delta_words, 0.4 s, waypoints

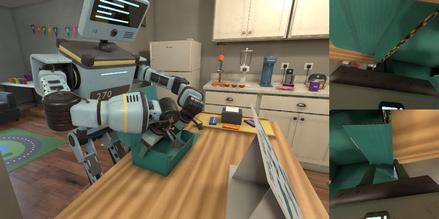R -74 354 589, -40 87 29, -48 7 -88, 52. L 34 392 783, -44 87 24, -48 -1 -87, 3. Base. Camera 1274, 0 30 95, 100 1 0

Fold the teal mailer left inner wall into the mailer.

R down 4 tipaway 0 L left 7 down 17 away 5 tipleft 1 open 2 B500500500
